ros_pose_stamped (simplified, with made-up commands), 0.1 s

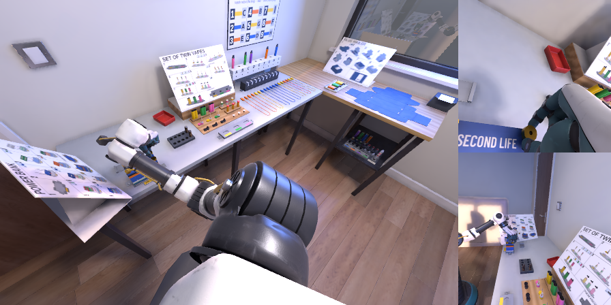R 518 -415 101, 0 0 -100, 60 -80 0, 6, tips 15 32 124, 17 61 125, 7 45 63, -10 43 56, -22 41 51. Base. Head -69 47. Camera 37 -79 647, 22 -63 -74, -93 -36 3
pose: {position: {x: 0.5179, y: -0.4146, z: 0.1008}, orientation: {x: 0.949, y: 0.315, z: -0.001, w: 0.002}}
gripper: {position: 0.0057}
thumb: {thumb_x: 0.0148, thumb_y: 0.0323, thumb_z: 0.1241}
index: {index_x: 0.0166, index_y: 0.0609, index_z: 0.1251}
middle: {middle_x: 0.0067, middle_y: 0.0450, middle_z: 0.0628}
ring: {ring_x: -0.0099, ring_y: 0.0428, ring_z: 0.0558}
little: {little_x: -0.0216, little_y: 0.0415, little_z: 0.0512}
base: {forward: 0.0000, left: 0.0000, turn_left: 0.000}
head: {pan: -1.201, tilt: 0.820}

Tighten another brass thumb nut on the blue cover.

pose: {position: {x: 0.5191, y: -0.4142, z: 0.1010}, orientation: {x: 0.957, y: 0.291, z: -0.001, w: 0.001}}
gripper: {position: 0.0000}
thumb: {thumb_x: 0.0267, thumb_y: 0.0672, thumb_z: 0.1071}
index: {index_x: 0.0224, index_y: 0.0294, index_z: 0.1090}
middle: {middle_x: 0.0067, middle_y: 0.0451, middle_z: 0.0627}
ring: {ring_x: -0.0100, ring_y: 0.0426, ring_z: 0.0558}
little: {little_x: -0.0210, little_y: 0.0406, little_z: 0.0519}
base: {forward: -0.0001, left: 0.0000, turn_left: 0.000}
